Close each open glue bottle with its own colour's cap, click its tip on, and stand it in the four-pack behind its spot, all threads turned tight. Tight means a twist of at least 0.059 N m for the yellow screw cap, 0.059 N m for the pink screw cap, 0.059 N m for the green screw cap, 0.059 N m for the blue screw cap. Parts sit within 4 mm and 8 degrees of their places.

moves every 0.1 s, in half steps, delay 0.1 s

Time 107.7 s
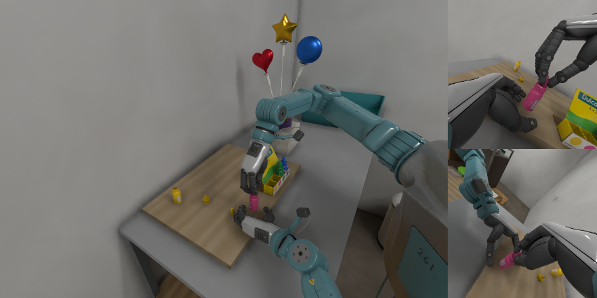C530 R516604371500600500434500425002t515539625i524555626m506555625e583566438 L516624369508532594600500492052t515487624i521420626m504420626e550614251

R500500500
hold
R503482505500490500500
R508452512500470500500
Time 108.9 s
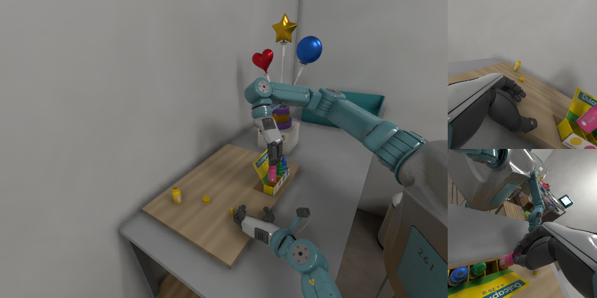C530 R535598398501600497519497402002t514539625i524555626m506555625e590571441 L516624369508532594600500492052t515487624i521420626m504420626e550614251

R504504507
hold
hold
hold
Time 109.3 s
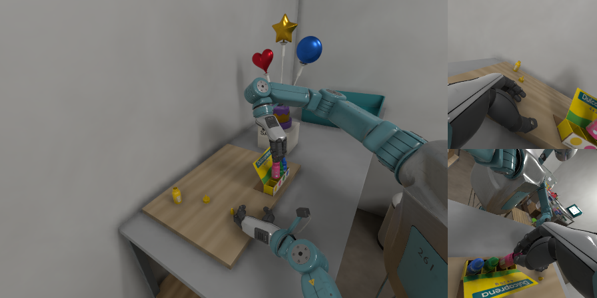C530 R537599402503600497528497404002t514539625i524555626m506555625e590572441 L516624369508532594600500492052t515487624i521420626m504420626e550614251

R500504500504500502500
R502510499
R503518501502500503500i498493498m500497499
R501526502
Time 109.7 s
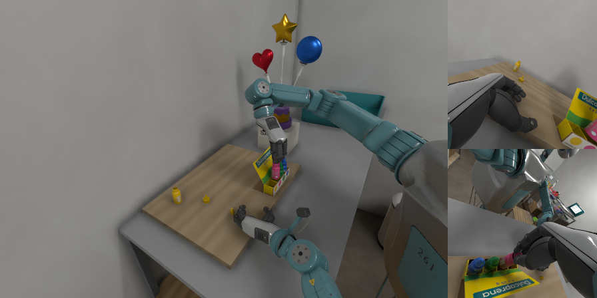C530 R537601402501600499528499404002t514539625i524555626m506555625e591572441 L516624369508532594600500492052t515487624i521420626m504420626e550614251

R500530500
R500532500
R500530500
R500524500
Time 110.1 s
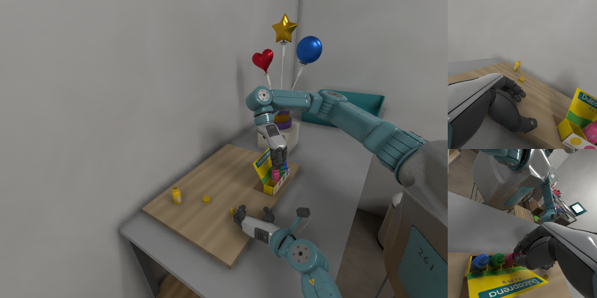C530 R537607402501600499528499404002t514539625i524555626m506556626e592574442 L516624369508532594600500492052t515487624i521420626m504420626e550614251

R500512500
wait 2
Rt502507498i499495498m500498499
R500502500t501502500i500498500m500499500
Rt500499500i500501500m500501500
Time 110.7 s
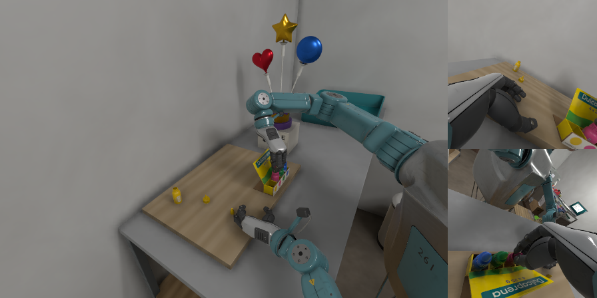C530 R537609402501600499528499404002t514539625i524555626m506556626e593575442 L516624369508532594600500492052t515487624i521420626m504420626e550614251

Rt500499500i500501500m500502500
Rt500499500i499502500m500502500
Rt500498500i499503500m500503500
Rt500494499i500506499m500506500
Rt501490499i500512499m500513500
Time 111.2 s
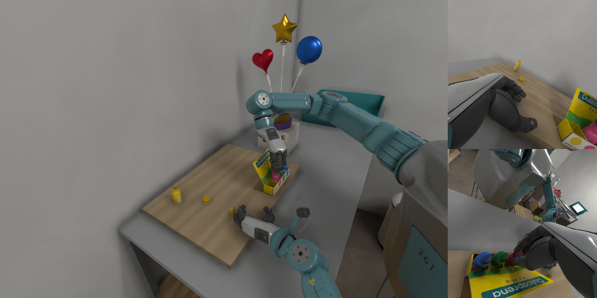C530 R537609402501600499528499404007t514536625i524557626m506558625e593575442 L516624369508532594600500492052t515487624i521420626m504420626e550614251

Rm500510500
Ri500506500m500505500
Ri500501500
Rm500499500
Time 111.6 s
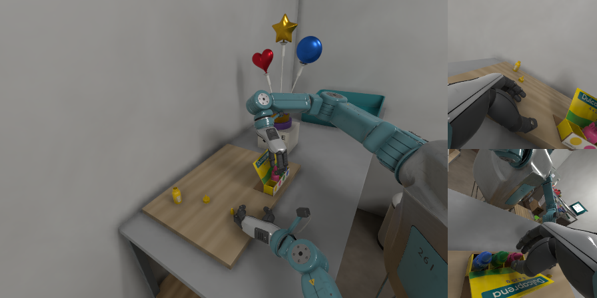C530 R537610402501600499528499404027t515527624i524569625m506569625e593575442 L516624369508532594600500492052t515487624i521420626m504420626e550614251

R500492500
R500460500
R492428498500502500500
R462426490500510500500
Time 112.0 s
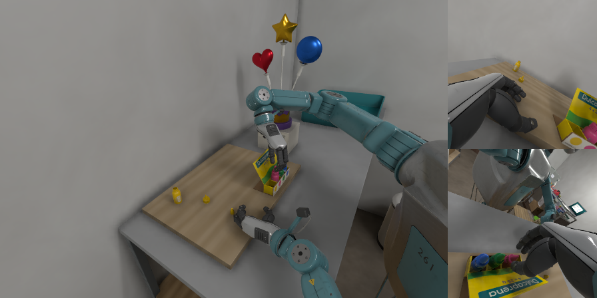C530 R537604402501600499528499404027t515526624i524568625m506568625e592574442 L516624369508532594600500492052t515487624i521420626m504420626e550614251

R426448483500520500500e442452474
R398484475500530500500e435454469
R386512474500536500500
R380528473500540500500
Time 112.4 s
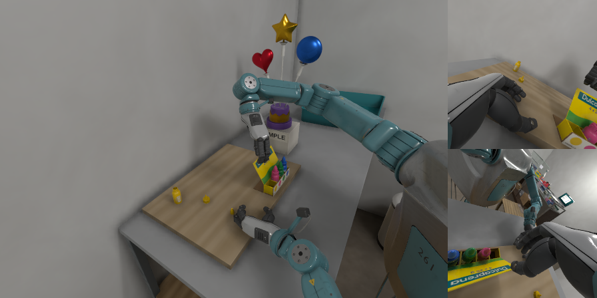C530 R521595397501600499512499401027t515526624i524568625m506568625e582566437 L516624369507532594600500492052t515487624i521420626m504420626e550614251

R377530472501542502500
R377530472502542503500
R378532474502542503500e428492447
R387546475501542502500e433500444
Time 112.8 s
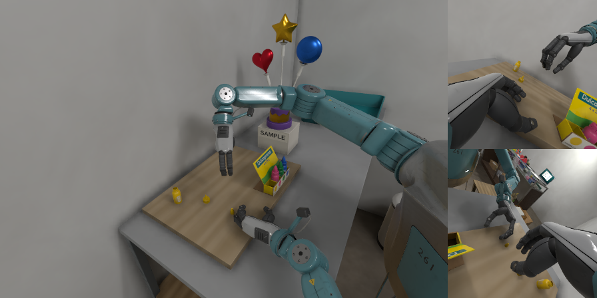C530 R495601391501600500482500402027t515526624i524568625m506568625e566563427 L516624369507532594600500492052t515487624i521420626m504420626e550614251

R401560478501540502500
R438576487501534502500
R476580497501526502500
R497554502501514502500
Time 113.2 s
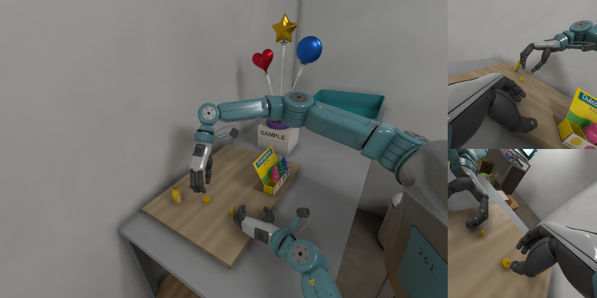C530 R478614387501600500457501410027t515526624i524568625m506568625e555565418 L516624369508532594600500492052t515487624i521420626m504420626e550614251

hold
hold
hold
R501502502
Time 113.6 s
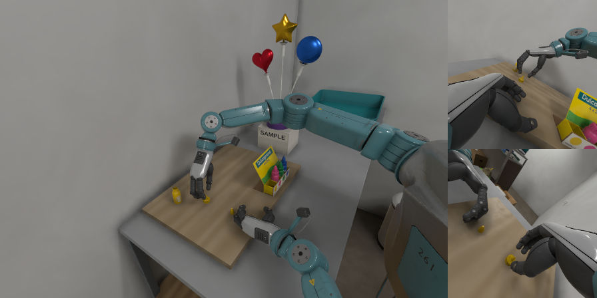C530 R478619387500600500453501412027t515526624i524568625m506568625e556568419 L516624369508532594600500492052t515487624i521420626m504420626e550614251

hold
hold
R501502502
hold
hold
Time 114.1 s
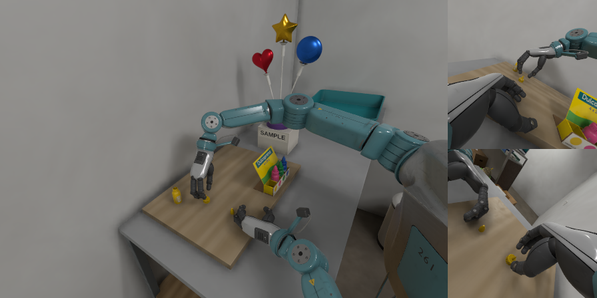C530 R478619388500600500453501412027t515526624i524568625m506568625e556568420 L516624369508532594600500492052t515487624i521420626m504420626e550614251

hold
R502512499t500497500i500502500m500502500
R502524499
R500532500m500502500
R498534501e497510499
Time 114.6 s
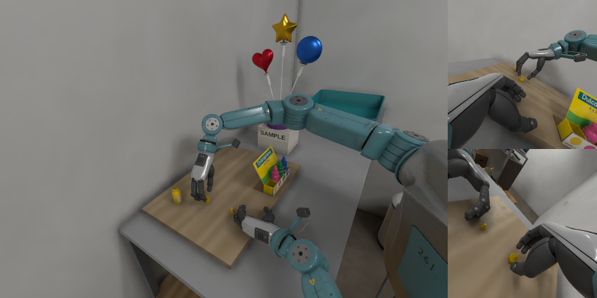C530 R478622388500600501453501412031t515524624i524570625m506569625e556569420 L516624369508532594600500492052t515487624i521420626m504420626e550614251

R500522500e500502500
R500508500
hold
hold
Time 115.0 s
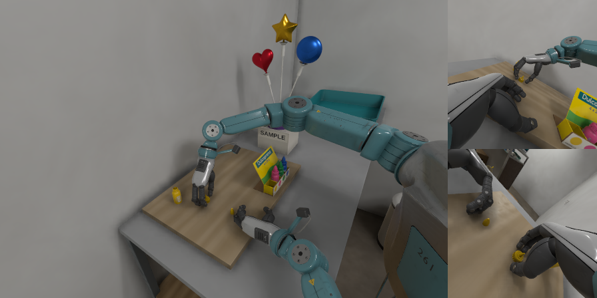C530 R478626388500600500453501412032t515523624i524570625m506570625e556570420 L516624369508532594600500492052t515487624i521420626m504420626e550614251

hold
hold
R499498498
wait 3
Rt500505500i500495500m500495500
hold
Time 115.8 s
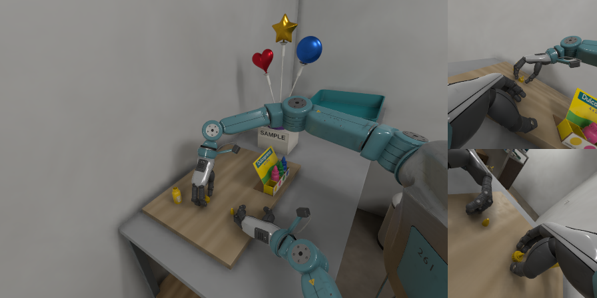C530 R478626388500600500453501412032t515523624i524570625m506570625e556570420 L516624369508532594600500492052t515487624i521420626m504420626e550614251

Ri500495500m500495500
Rt500504500i500495500m500495500
Ri500495500m500495500
Rt500504500i500495500m500495500
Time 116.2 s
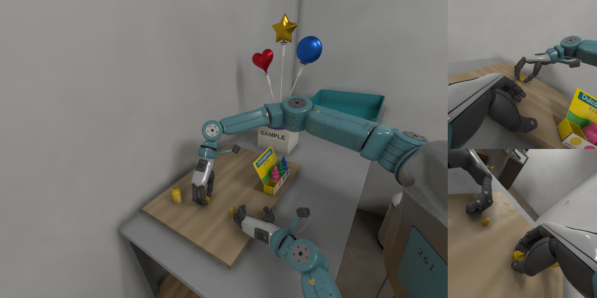C530 R478626388500600500453501412020t515529624i524563625m506563626e556570420 L516624369508532594600500492052t515487624i521420626m504420626e550614251

Rt500499500i500499500m500499500
Rt501505498i499498499m500498498
Rt501511497i499496498m500496497
Rt501514496i499495498m500494497
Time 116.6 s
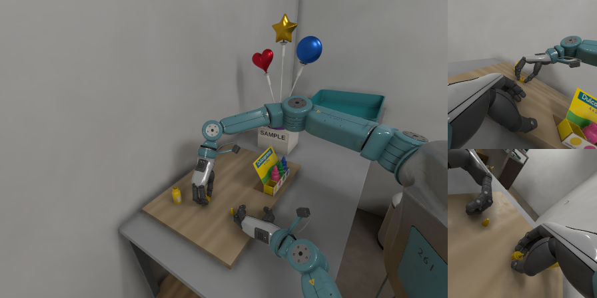C530 R478626388500600500453501412018t515529624i524561625m506562625e556570420 L516624369508532594600500492052t515487624i521420626m504420626e550614251

R500484500
R500454500t501512497
R486432500500510500500
R460428501500526500500
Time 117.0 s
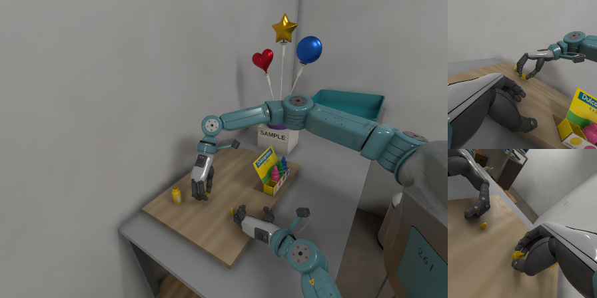C530 R477620388500600500453500412016t515530624i524561625m507562625e556569420 L516624369508532594600500492052t515487624i521420626m504420626e550614251

R432442503500546500500
R410462506500564500500e462474441
R409480504501566502500
R423490504501556502500
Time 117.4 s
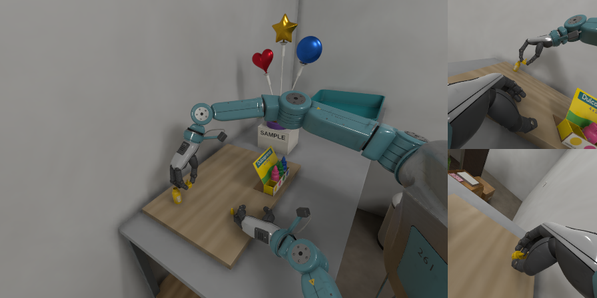C530 R462609388501600500424501435016t515531624i524561625m507562625e550563411 L516624369508532594600500492052t515487624i521420626m504420626e550614251

R449500503501538502500
R477502501
R494502502501504502500
hold
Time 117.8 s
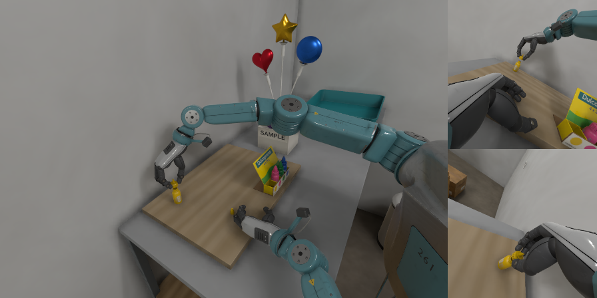C530 R453608389500600500411500454016t515531624i524561625m507562625e544563401 L516624369508532594600500492052t515487624i521420626m504420626e550614251

hold
R500500500
R500500500
R500504500
R500510500501500497500
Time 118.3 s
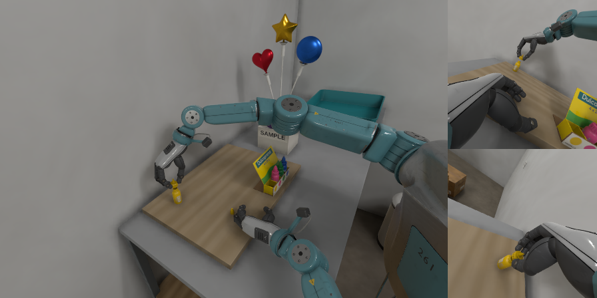C530 R453609389500600501411500454016t515531624i524561625m507562625e544563401 L516624369508532594600500492052t515487624i521420626m504420626e550614251

R500516500
R499518498
R500518500
R501516502
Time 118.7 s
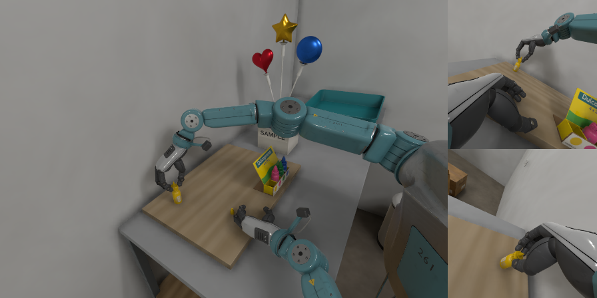C530 R453612389501600501411502454016t515531624i524561625m507562625e544565401 L516624369508532594600500492052t515487624i521420626m504420626e550614251

R500510500
hold
hold
hold
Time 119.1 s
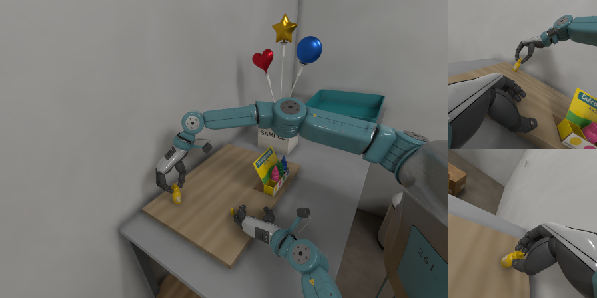C530 R453613389501600501411501454016t515531624i524561625m507562625e544565402 L516624369508532594600500492052t515487624i521420626m504420626e550614251

R501506502502522499500
R500506500502546499500
R500504500500568500500
R500504500500582500500
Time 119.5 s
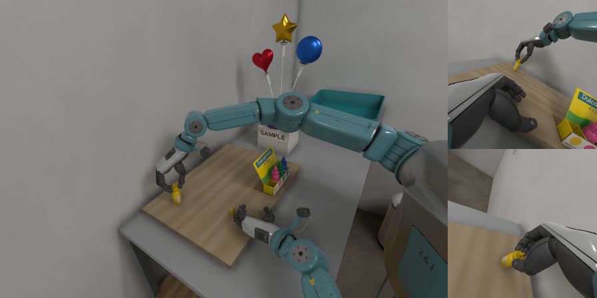C530 R453613389502600501403502474016t515531624i524561625m507562625e546562404 L516624369508532594600500492052t515487624i521420626m504420626e550614251

R501506502500590500500e499462474
R501506502500594500500e486486466
R500504500500596500500e476512458 Le500498500
R500504500500598500500e466534446
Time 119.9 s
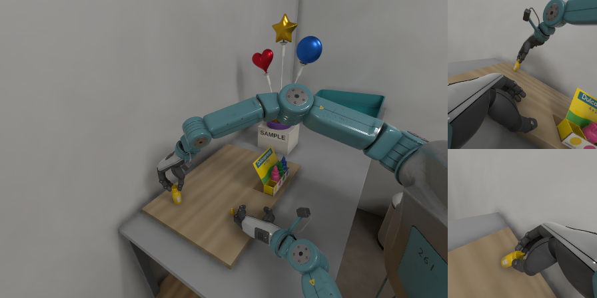C530 R453613389502600499408502539016t515531624i524561625m507562625e546555399 L516624369507532594600500492052t515487624i521420626m504420626e550614251

R500504500501586502500e463544443
R500504500501568502500
R501506502500544500500
hold
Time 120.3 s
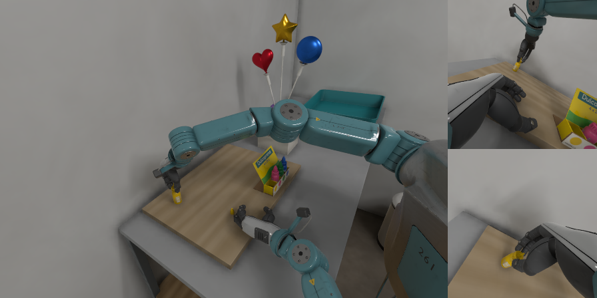C530 R453613389500600498442502582016t515531624i524561625m507562625e540562388 L516624369508532594600500492052t515487624i521420626m504420626e550614251

hold
R502490499
R503474498502498499500
R517470493500480500500
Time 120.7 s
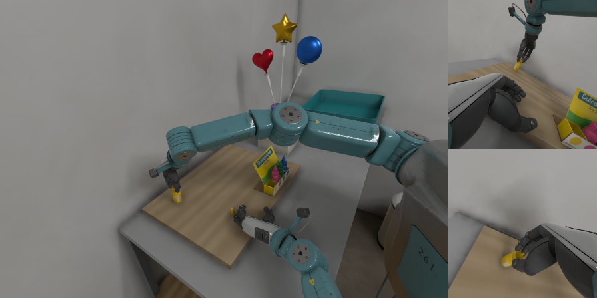C530 R454612389501600499446502584016t515531624i524561625m507562625e539563385 L516624369508532594600500492052t515487624i521420626m504420626e550614251

R535476491500462500500
R547482490500438500500
R555486485499412498500
R561486480499394498500e575496614
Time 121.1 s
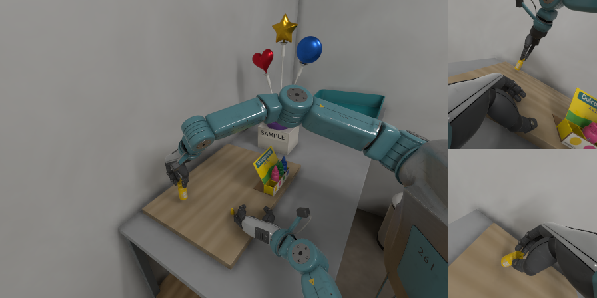C530 R461607387501600500420501560016t515531624i524561625m507562625e546556399 L516624369508532594600500492052t515487624i521420626m504420626e550614251

R563486482499386498500e571512597
R563486482499386498500e560526578
R561488483499386498500e548534560
R561486483499386498500e529534539
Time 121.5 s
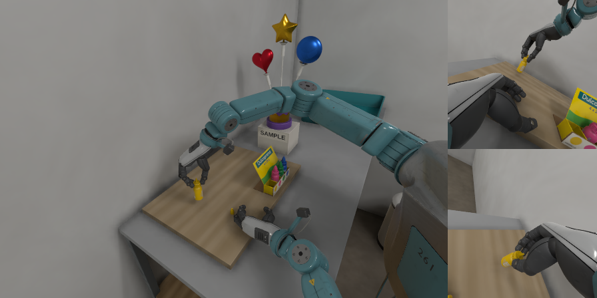C530 R475605383502600501402502483016t515531624i524561625m507562625e560558420 L516624369508532594600500492052t515487624i521420626m504420626e550614251

R561486483499386498500e511530519
R560488481499386498500e494524502
R560488481499384498500e477516487
R561486480498384497500t500512497m499495499e468506474
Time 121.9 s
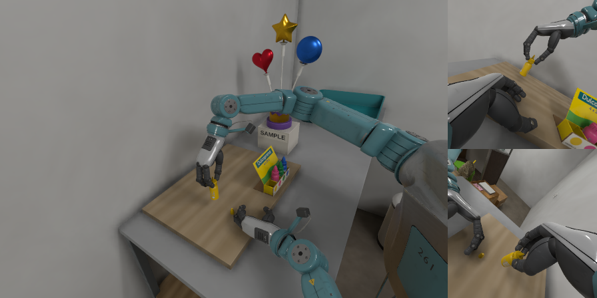C530 R488602379501600503447503416016t515531624i524561625m507562625e563564425 L516624369508532594600500492052t515487624i521420626m504420626e550614251

R561486480498386497500
R561486480499386498500
R561488480501384497500
R561490480501384497500e461490454
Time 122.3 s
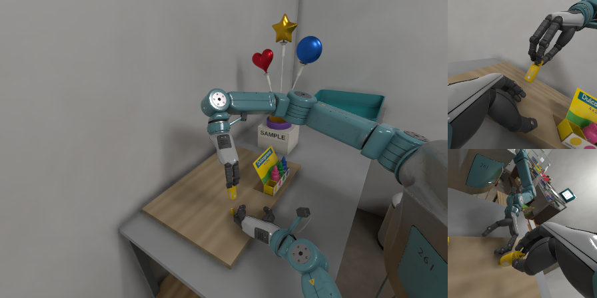C530 R501599375498600502527503404016t514531624i524561625m506562626e557565420 L516624369508532594600500492052t515487624i521420626m504420626e550614251

R561490480501386497500e470490460
R558502482501386497500e476474461
R546524486502388496500e485454460
R531542489502390496500e489446455 Le502500499
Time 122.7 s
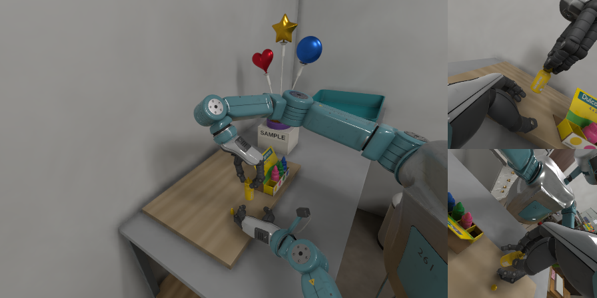C530 R513599372497600501590503456016t514531624i524561625m506562626e551562412 L516624369508532594600500492052t515487624i521420626m504420626e550614251

R515552494501390497500e487458453
R504552499501398497500e485478460
R500542500499416498500e487498477
R500528500500442500500e493508493
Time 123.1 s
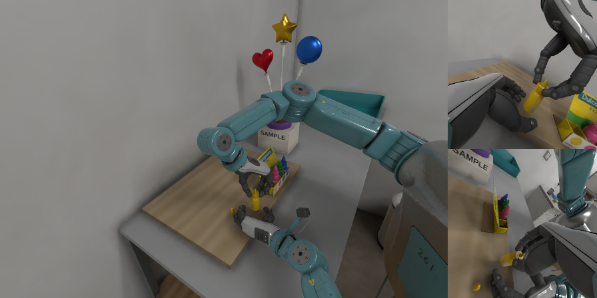C530 R516609371498600501595501530016t514531624i524561625m506562626e548554403 L516624369508532594600500492052t515487624i521420626m504420626e550614251

R500514500500472500500e498502497
hold
hold
hold
